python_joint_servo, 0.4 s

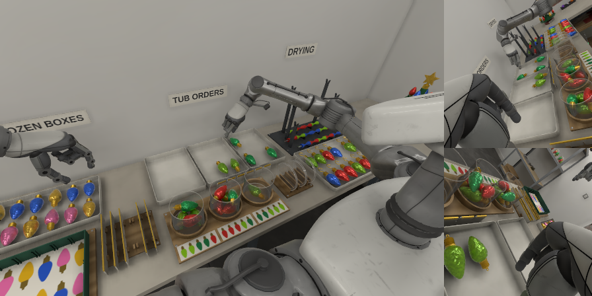R joints 76 43 -54 76 117 -75 -76, 719 -79 147, 21 20 -96, -44 89 9, 28, tips 14 20 134, 16 81 135, 7 47 80, -11 44 71. L joints 75 104 -58 93 147 -78 -57, 521 480 314, 6 -16 -99, -36 92 -17, 28, tips 14 -21 134, 17 -81 136, 7 -47 80, -11 -44 71. Torso joints 594. Base. Camera 31 328 685, 69 -37 -62, -46 -89 2
right.servo_j([1.327, 0.746, -0.939, 1.323, 2.042, -1.302, -1.335])
right.gripper.move(0.028)
right.move_thumb(0.014, 0.020, 0.134)
right.move_index(0.016, 0.081, 0.135)
right.move_middle(0.007, 0.047, 0.080)
right.move_ring(-0.011, 0.044, 0.071)
left.servo_j([1.315, 1.812, -1.014, 1.616, 2.560, -1.366, -0.990])
left.gripper.move(0.028)
left.move_thumb(0.014, -0.021, 0.134)
left.move_index(0.017, -0.081, 0.136)
left.move_middle(0.007, -0.047, 0.080)
left.move_ring(-0.011, -0.044, 0.071)
torso.move(0.594)
base.move(0.000, 0.000, 0.000)

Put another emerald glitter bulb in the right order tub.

right.servo_j([1.235, 0.774, -0.882, 1.166, 1.984, -1.197, -1.410])
right.move_thumb(0.014, 0.021, 0.134)
right.move_index(0.016, 0.080, 0.135)
left.servo_j([1.315, 1.813, -1.014, 1.615, 2.560, -1.367, -0.992])
left.move_thumb(0.013, -0.021, 0.134)
left.move_middle(0.007, -0.047, 0.079)
